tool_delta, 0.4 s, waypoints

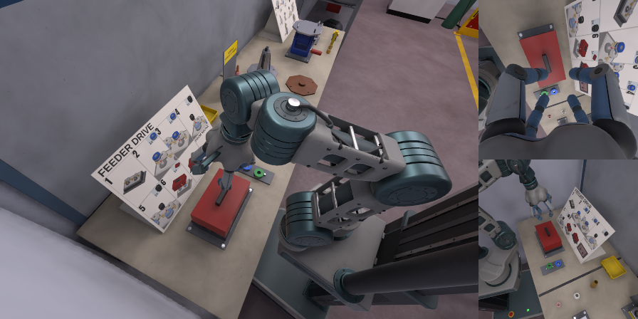R -13 468 299, -17 98 13, -10 -15 98, 59, tips 0 -38 158, 40 0 158, 0 40 158, -40 0 158. Base. Camera 1529, 6 82 57, 100 -7 0

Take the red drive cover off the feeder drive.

R502490562519485473497t500501500i498500499m500498499r502500499 B500500500
